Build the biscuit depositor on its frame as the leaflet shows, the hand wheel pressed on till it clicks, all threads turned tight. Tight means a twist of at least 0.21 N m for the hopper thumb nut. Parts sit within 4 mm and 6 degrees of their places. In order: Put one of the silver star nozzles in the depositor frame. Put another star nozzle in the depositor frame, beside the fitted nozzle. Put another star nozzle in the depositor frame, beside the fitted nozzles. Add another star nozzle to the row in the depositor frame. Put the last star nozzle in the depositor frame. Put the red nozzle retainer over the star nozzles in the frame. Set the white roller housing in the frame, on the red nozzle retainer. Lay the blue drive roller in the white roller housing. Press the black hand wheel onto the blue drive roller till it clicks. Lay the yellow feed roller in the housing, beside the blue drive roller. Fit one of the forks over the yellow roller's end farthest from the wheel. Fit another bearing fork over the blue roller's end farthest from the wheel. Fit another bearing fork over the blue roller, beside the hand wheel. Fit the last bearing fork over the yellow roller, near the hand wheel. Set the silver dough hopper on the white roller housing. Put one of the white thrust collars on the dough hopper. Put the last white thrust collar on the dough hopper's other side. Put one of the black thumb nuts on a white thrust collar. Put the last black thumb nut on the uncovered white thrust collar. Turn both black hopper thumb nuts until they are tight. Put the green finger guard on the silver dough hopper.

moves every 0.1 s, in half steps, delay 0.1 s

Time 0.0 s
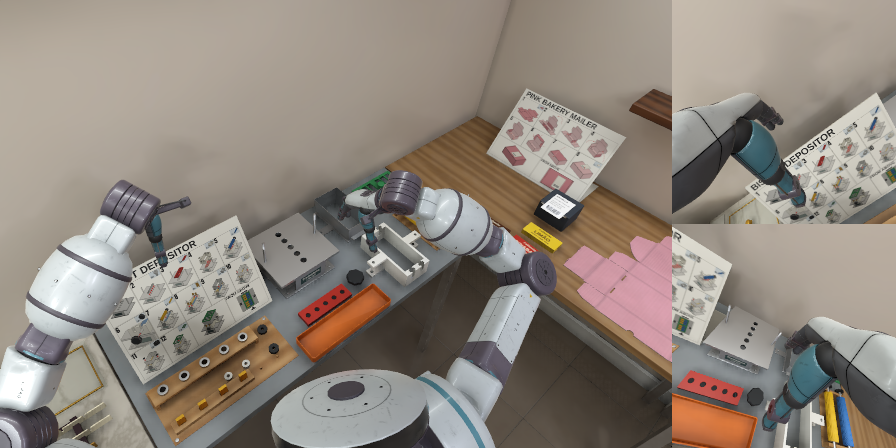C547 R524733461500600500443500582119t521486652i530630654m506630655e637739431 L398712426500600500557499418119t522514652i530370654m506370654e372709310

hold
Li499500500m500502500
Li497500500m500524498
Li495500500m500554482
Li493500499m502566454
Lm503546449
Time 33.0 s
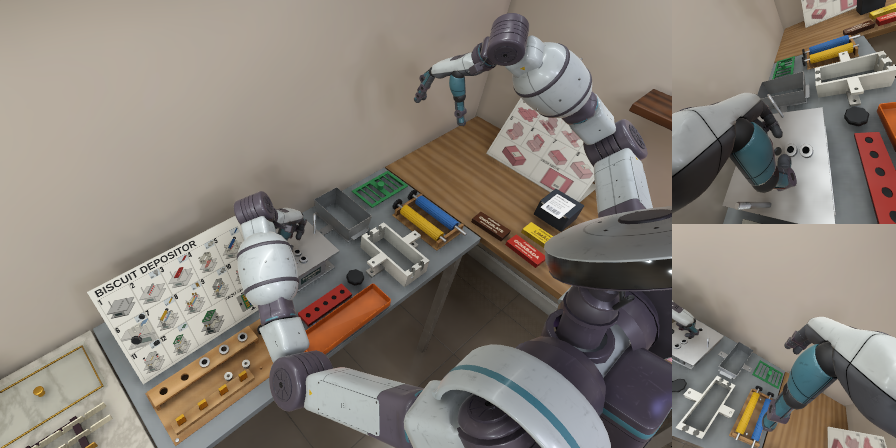C547 R575665512500600500433500574119t521486652i530630654m506630655e688675489 L477766474510599490460495409020t524470633i525413635m509446593e493746358

L443488409502498502500
L440508403502496502500
L438516403503496504500
L440518403
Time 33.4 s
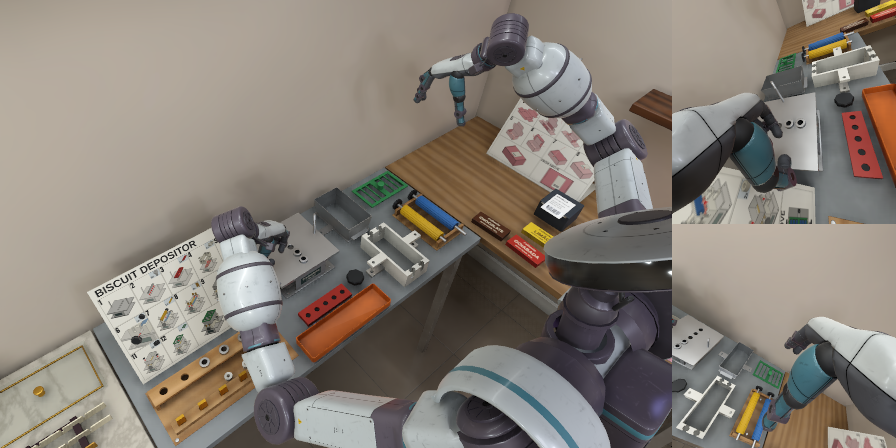C547 R575665512500600500433500574119t521486652i530630654m506630655e688675489 L463765452508599493462496407020t524470633i525413635m509446593e485750337

L443516405502498502500
L441518405503498504500
L441520405501496504500
L441518405501496504500e493508422
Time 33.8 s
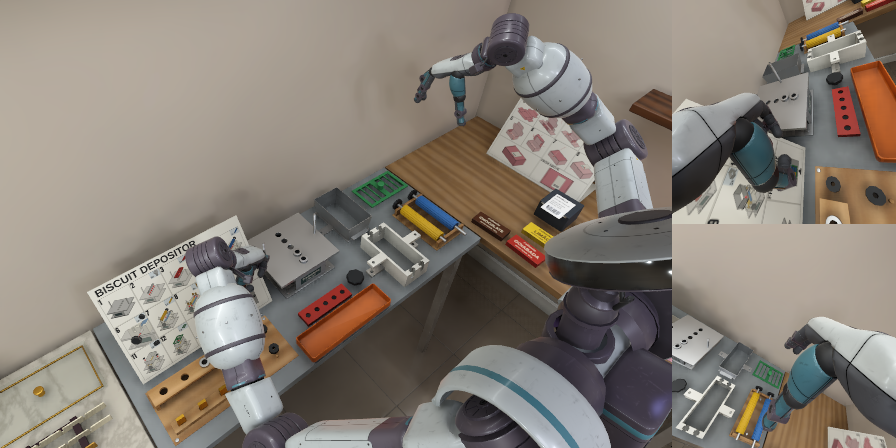C547 R575665512500600500433500574119t521486652i530630654m506630655e688675489 L452768434505600495464497407020t524470633i525413635m509446593e483752323

L441518405503498504500
L443520405502498502500
L443516405502496502500
L441518405503496504500
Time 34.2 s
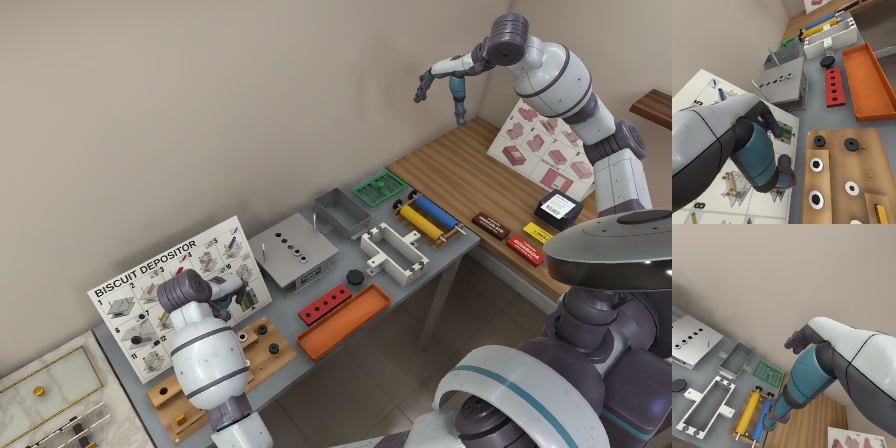C547 R575665512500600500433500574119t521486652i530630654m506630655e688675489 L438772411503600498467499406020t524470633i525413635m509446593e481753302

L443524407503498504500
L445534409503498504500
L453554424501498504500
L466576444500498502500
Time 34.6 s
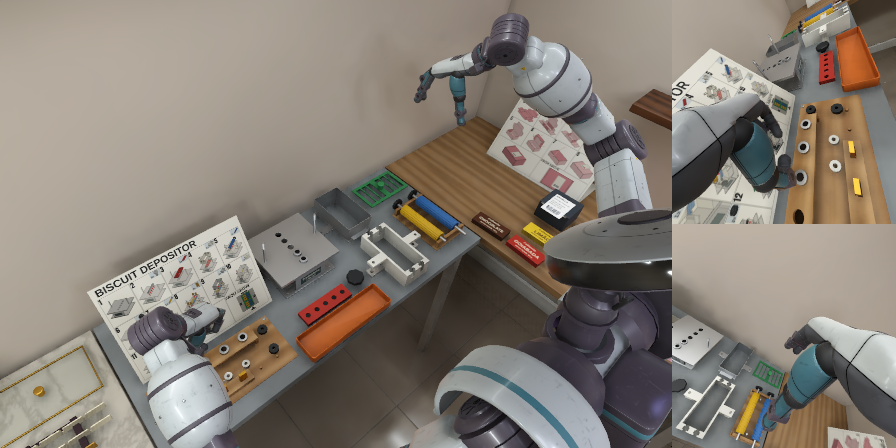C547 R575665512500600500433500574119t521486652i530630654m506630655e688675489 L427777394500600500468500405020t524470633i525413635m509446593e482752290

L479580466e522520483
L490566485
L498542498
hold
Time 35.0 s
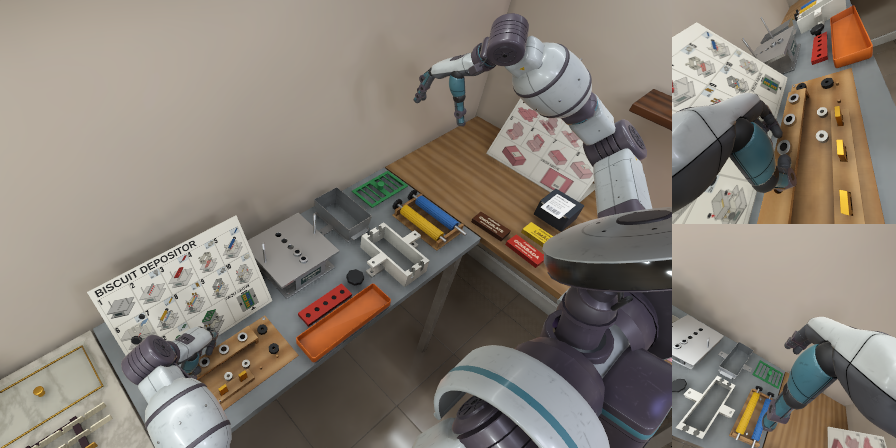C547 R575665512500600500433500574119t521486652i530630654m506630655e688675489 L423792388500600500469500405020t524470633i525413635m509446593e486755285

hold
hold
hold
L500502500t500497500i500503500
Lt500495500i500505500
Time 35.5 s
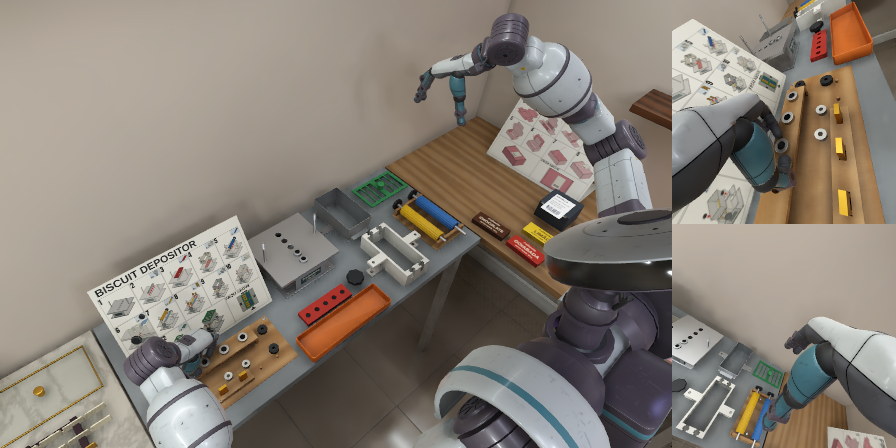C547 R575665512500600500433500574119t521486652i530630654m506630655e688675489 L423793388500600500469500405020t524470633i525413635m509446593e486755285

hold
Li500505500
Li500505500
Lt500499500i500500499
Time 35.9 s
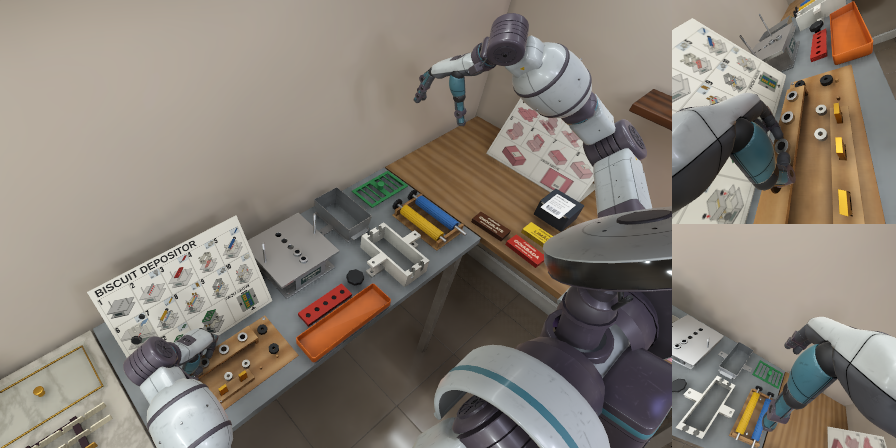C547 R575665512500600500433500574119t521486652i530630654m506630655e688675489 L423793388500600500469500405013t524465633i526418635m509446593e486756285

Lt500498500i500499499
Lt500497501i500499500
Lt500497500
Lt500497500
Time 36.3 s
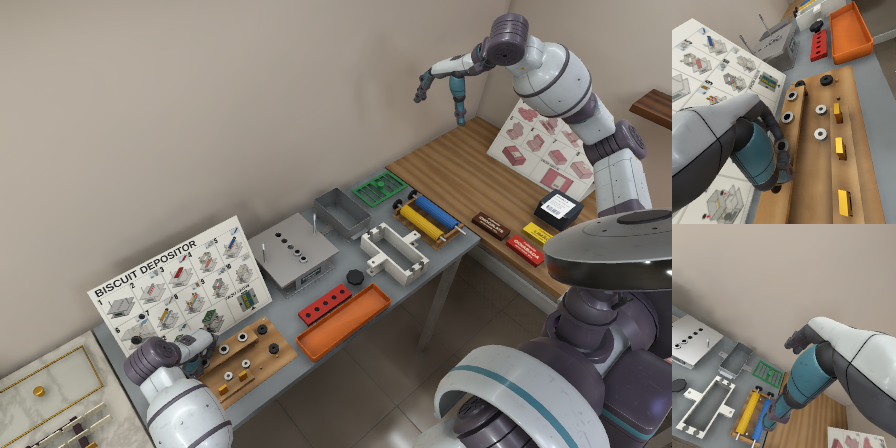C547 R575665512500600500433500574119t521486652i530630654m506630655e688675489 L423793388500600500469500405009t524462633i526418635m509446593e486755285

Lt500502500
Lt501499499i501504499m500500499
L500488502m500500498
L500464502t500498499m500500497
L503436508t500498499i500503499
L511416521t500497499m500500498
